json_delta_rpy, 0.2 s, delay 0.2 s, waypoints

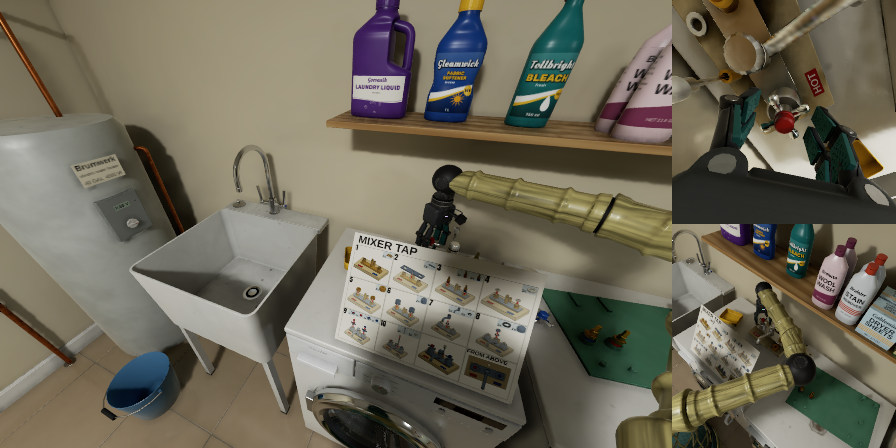R 750 -410 967, 0 -1 -100, -31 95 -1, 68. Base. Camera 138 -10 1477, 83 -9 -56, -11 -99 0

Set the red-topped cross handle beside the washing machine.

{"arm": {"position": {"x": 0.2, "y": -0.3, "z": 0.3}, "rotation": {"roll": 0.0, "pitch": 0.0, "yaw": 0.1}, "grip": 0.37}, "base": {"forward": 0.4, "left": -0.1, "turn_left": 0.0}}
